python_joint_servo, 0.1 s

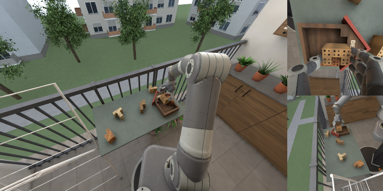R joints -2 35 3 97 -17 57 -45, 630 44 114, 0 0 -100, 82 57 0, 77, tips 0 -48 177, 30 52 179, 0 53 178, -30 58 178. Torso joints 780. Base. Camera 17 169 806, 64 10 -76, 16 -99 0
arm.servo_j([-0.039, 0.605, 0.047, 1.693, -0.293, 0.988, -0.778])
arm.gripper.move(0.077)
arm.move_thumb(0.000, -0.048, 0.177)
arm.move_index(0.030, 0.052, 0.179)
arm.move_middle(0.000, 0.053, 0.178)
arm.move_ring(-0.030, 0.058, 0.178)
torso.move(0.780)
base.move(0.000, 0.000, 0.000)

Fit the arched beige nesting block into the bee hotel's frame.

arm.servo_j([-0.038, 0.629, 0.048, 1.701, -0.283, 0.949, -0.766])
arm.gripper.move(0.062)
arm.move_thumb(0.000, -0.028, 0.174)
arm.move_index(0.030, 0.038, 0.177)
arm.move_middle(0.000, 0.039, 0.177)
